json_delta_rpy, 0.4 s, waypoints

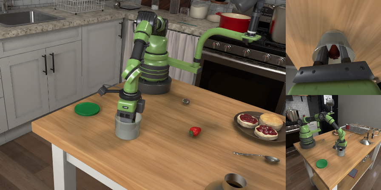R 380 158 38, 0 0 -100, -92 -38 0, 31. Camera 1044 639 547, -75 -49 -44, -58 81 9

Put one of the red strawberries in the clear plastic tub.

{"arm": {"position": {"x": 0.0, "y": 0.2, "z": -14.5}, "rotation": {"roll": 0.1, "pitch": -0.1, "yaw": 0.0}, "grip": 0.38}}
